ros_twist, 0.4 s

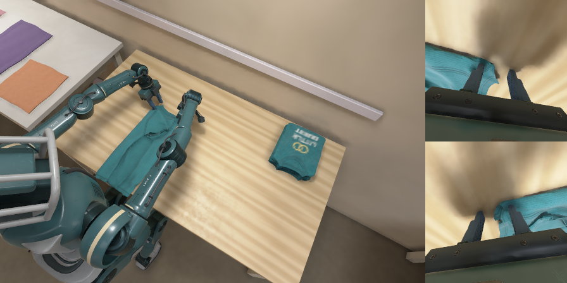R 631 -64 819, -6 31 -95, -100 -1 6, 47. L 642 99 816, -6 -32 -95, 100 0 -6, 46. Base. Camera 110 -490 1844, 42 20 -89, 49 -87 3

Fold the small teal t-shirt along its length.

right_twist: {linear: {x: -0.013, y: -0.001, z: -0.001}, angular: {x: 0.00, y: 0.00, z: 0.00}}
right_gripper: {position: 0.032}
left_twist: {linear: {x: -0.012, y: 0.000, z: 0.000}, angular: {x: 0.00, y: 0.00, z: 0.00}}
left_gripper: {position: 0.032}
cmd_vel: {linear: {x: 0.000, y: 0.000}, angular: {z: 0.000}}
